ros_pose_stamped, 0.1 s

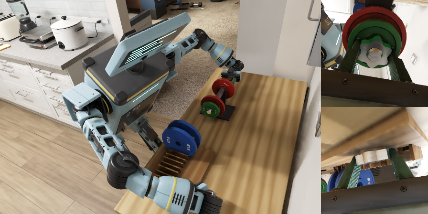R 497 -167 29, -78 25 -57, -31 -95 1, 52. L 311 485 99, 21 -98 -1, 97 21 9, 49. Base. Camera 875 -553 884, -59 52 -62, 73 67 -13
right_pose: {position: {x: 0.4973, y: -0.1669, z: 0.0289}, orientation: {x: -0.875, y: 0.139, z: 0.459, w: 0.070}}
right_gripper: {position: 0.0522}
left_pose: {position: {x: 0.3109, y: 0.4850, z: 0.0986}, orientation: {x: 0.471, y: 0.530, z: -0.418, w: 0.568}}
left_gripper: {position: 0.0490}
base: {forward: 0.0000, left: 0.0000, turn_left: 0.000}

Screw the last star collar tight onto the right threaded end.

right_pose: {position: {x: 0.4973, y: -0.1668, z: 0.0309}, orientation: {x: -0.875, y: 0.139, z: 0.459, w: 0.069}}
right_gripper: {position: 0.0424}
left_pose: {position: {x: 0.3110, y: 0.4840, z: 0.0972}, orientation: {x: 0.579, y: 0.413, z: -0.283, w: 0.644}}
left_gripper: {position: 0.0391}
base: {forward: 0.0000, left: 0.0001, turn_left: 0.000}
